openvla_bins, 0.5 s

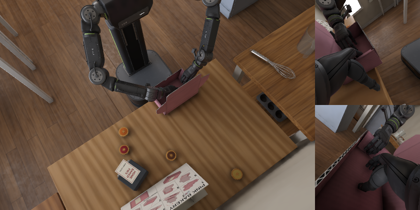R 80 -70 1448, 22 30 93, 85 -53 -3, 52, tips 12 8 104, 18 72 105, 3 72 105, -11 73 102, -23 75 92. L 185 -180 1471, 4 23 97, 77 -62 12, 79, tips 12 6 104, 17 -85 105, 3 -86 105, -11 -87 102, -23 -86 87. Base. Camera 2122, -9 -37 -93

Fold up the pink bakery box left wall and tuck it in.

128 128 128 128 128 128 178 129 128 128 128 128 128 128 128 128 128 128 128 128 128 128 128 128 128 128 128 128 135 132 96 127 128 128 128 128 129 128 128 135 128 128 127 127 128 128 128
